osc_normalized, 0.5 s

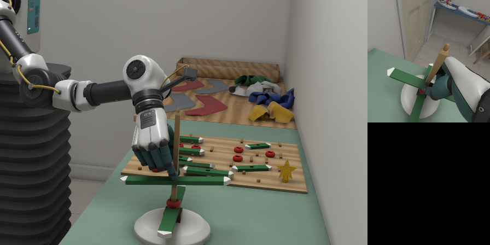R 615 -550 133, 39 4 -92, 0 -100 -4, 4, tips 16 32 124, 17 56 125, 7 45 63, -10 43 56, -22 41 51. Base. Camera 748 -1514 513, -12 96 -27, 99 14 5

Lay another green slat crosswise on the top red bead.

[-0.003, 0.000, -0.185, 0.000, 0.000, 0.000, 1.00, 0.000, 0.000, 0.000, 0.000, 0.000, 0.000, 0.000, 0.000, 0.000, 0.000, 0.000, 0.000, 0.000, 0.000, 0.000, 0.000, 0.000, 0.000]
